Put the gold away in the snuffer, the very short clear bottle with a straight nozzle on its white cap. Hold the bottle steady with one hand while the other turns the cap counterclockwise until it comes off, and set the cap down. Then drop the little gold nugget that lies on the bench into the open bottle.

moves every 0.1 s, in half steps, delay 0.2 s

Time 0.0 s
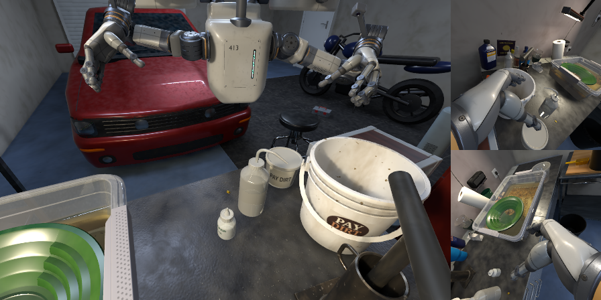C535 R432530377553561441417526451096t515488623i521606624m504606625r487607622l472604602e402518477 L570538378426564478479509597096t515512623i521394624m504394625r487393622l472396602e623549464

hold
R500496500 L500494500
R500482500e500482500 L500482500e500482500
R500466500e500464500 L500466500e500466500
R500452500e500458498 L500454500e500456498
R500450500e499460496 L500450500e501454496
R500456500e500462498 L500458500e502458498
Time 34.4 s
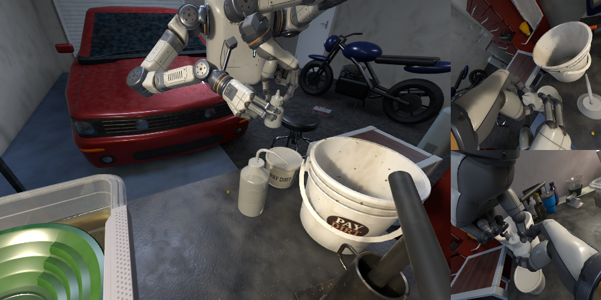C535 R530554378588547500503494400038t515519624i524571625m506572625r490543556l478542551e427552430 L532544378503600505400503499017t515475624i515432625m506455564r490458557l478459552e562485408

L500498500499430496500l500500499e462496505
L500498500497430496500t502492498i501508498m500500499e470500504
L500500500498430498500t502491498l500499499e474502501
L500500500498430498500r500499499e478502502
L500498500498430498500t502490498e487504498
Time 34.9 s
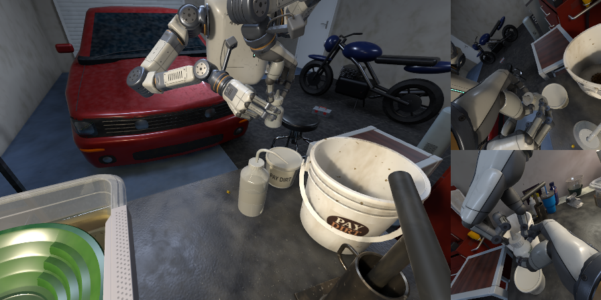C535 R530554378588547500503494400038t515519624i524571625m506572625r490543556l478542551e427552430 L532543378503600504422505437017t515475625i516432625m506455564r490458557l478459552e552483409

L500498500498430498500t503490498i501509498
L500498500500430498500
L500498500500428498500e543516490
L500498500499428496500t502489497i501511497e558514493
L502498500497428496500t502487497i501512497e570510495
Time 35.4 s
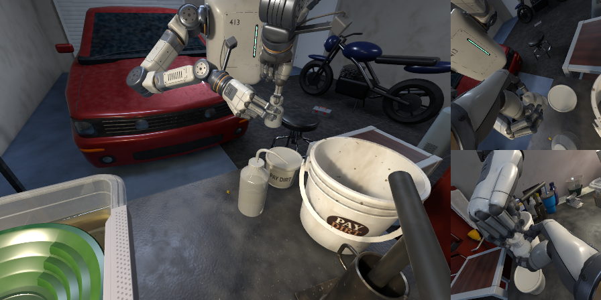C535 R530554378588547500503494400038t515520624i524571625m506573625r490543556l478542551e427552430 L532543378502600504472505404016t515475624i516432625m506455563r490457556l478458551e552485408

L502496500497432496500t502486497i501514497
L500498500500448498500e554502504
L498498500500466500500t500491498i501510498m500499499
L500500500500482500500t500495499i501506499
L500500500m500500501r500501501
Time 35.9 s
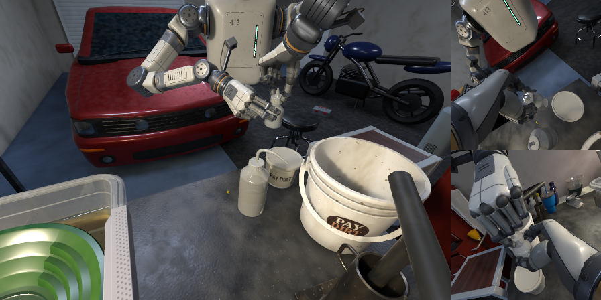C535 R530554378588547500503495400038t515520624i524571625m506572625r490543556l478542551e427552430 L532542378502600505539503408015t517474624i515431625m506455563r490457556l478458551e568487408

Ll501501501
Lt499494499m500501502
hold
L500494500
L500486500
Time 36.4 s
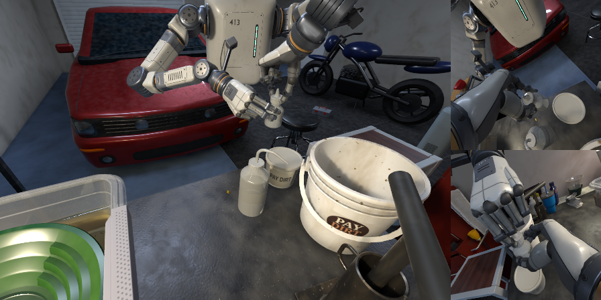C535 R530554378588547500503495400038t515520624i524571625m506572625r490543556l478542551e427552430 L532542378502600505546503411017t516475624i515431625m506455564r490458557l478459552e570487408

L500474500496508501500
L502464502494516499500
L505466503489530498500
R496500501 L505476505486542499500
R479502498500502500500 L505486507486548499500
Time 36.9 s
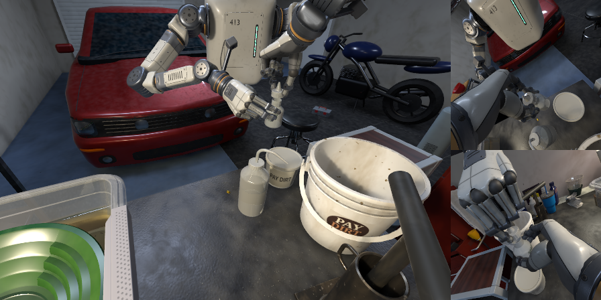C535 R530554378588547500503495400038t515520624i524571625m506572625r490543556l478542551e427552430 L532538378502600503543502410017t515475625i515431625m506456564r490458557l478459552e569484409

R458504492 L505494507486548499500
R437512477495504497500 L501502506485548497500
R420520462491506496500e450466540 L499506506487548496500
R414526453491504496500e458468536 L495510507489548496500
R419530446491504494500e467466520 L493514505491548494500
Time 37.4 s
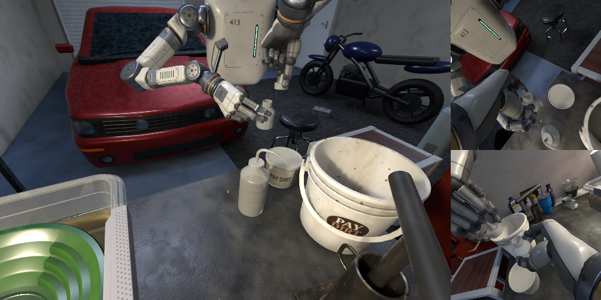C535 R521555375589546497501493400038t515520624i524571625m506572625r490543556l478542551e420548434 L534534379502599487499487401017t515475625i515431625m506456564r490458557l478459552e568478411

R426538441491508494500e478468502 L491518506490550492500
R435546435493508497500e489472486 L491520506490550492500
R447554435498508498500 L489520506490548492500t500493498i501507498r500500501
R457562433498510500500 L487522505492548491500t500494499
R469570433501510504500 L487526505492548491500
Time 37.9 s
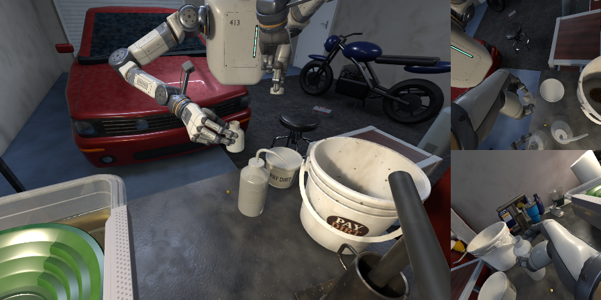C535 R500565360590542489495485401038t515520624i524571625m506572625r490543556l478542551e412539437 L532538381499597477453479414017t515475625i515431625m506456564r490458557l478459552e566475413

R477574433505510503500 L487528505492548491500i501506499
R484576436505512505500 L487532505494548491500t500492498i501506499
R487582439505512505500 L485536505496548491500t500493498r500500499
R488584447505512505500 L483540505498548490500
R489582453505512505500 L480544504500550490500t500494499e491532483
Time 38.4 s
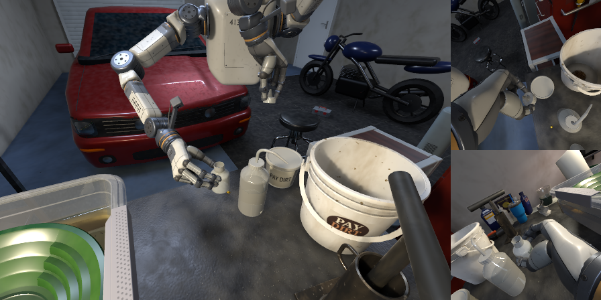C535 R492584342588544482486486402038t515520624i524571625m506572625r490543556l478542551e420540425 L528545382495596471418479446017t515475624i515432625m506456565r490458558l478459552e562475413

R492574469503510504500 L480550502504550489500e498552476
R495560483500508502500 L480556502506548491500e495560474
R497546493 L478560502506548491500e492564477
R498532498500504502500 L476564500508548488500e488570480
R498522500 L476568500510548488500e485572485
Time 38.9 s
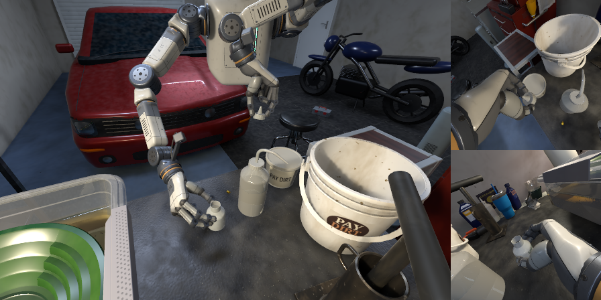C535 R490604331585547476479489403038t515520624i524571625m506572625r490543556l478542551e435548417 L522558382491597476401488490017t515475624i515431625m506456565r490458557l478459552e559485408

R500514500 L473572499512546488500e484576489
L475578498512546486500t501492498i501508498e484584493
R500502500 L475584498512546488500t501493499i501507499e484590499
L480592500512544490500t501491498i501508498e493592505
L486596499511538492500t501490498i501510498m500500499r499499499l500499499e496596513
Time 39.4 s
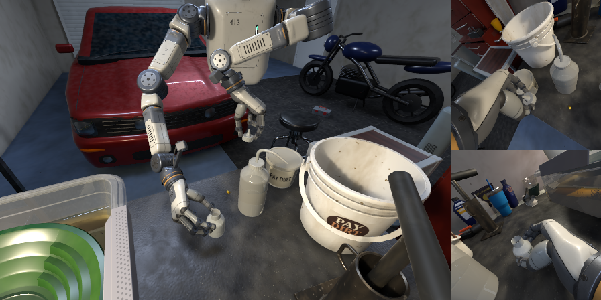C535 R490610331584547475477489403038t515520624i524571625m506572625r490543556l478542551e440551417 L516578383495599490406499534016t515475624i515431625m506456565r490458557l478459552e555506404

L492598499507528495500t501489497i502512497e500596520
L496592499504518497500t501487497i502513497e503590526
L500578500502510500500t501486497i502514497m500499499e501572526
L500560500r500500499e500552522
L500542498e497536517
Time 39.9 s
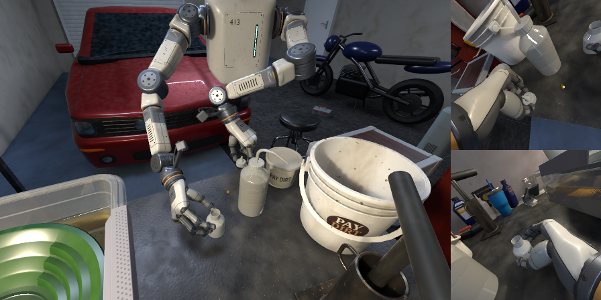C535 R490610331584547475477489403038t516520624i524572625m506572625r490543556l478542551e440551417 L512604383500600500421500561016t515474624i516432625m506456564r489457557l478458551e554531408

Rt500522495i499490498m500491498 L500530500t501489498i501512497e499528514
L500520500500500500500t501493499i501507498e500518510
L500514500t501494499i501506499e499514508
Lm500501501r500500501l501501501
Lm500501502
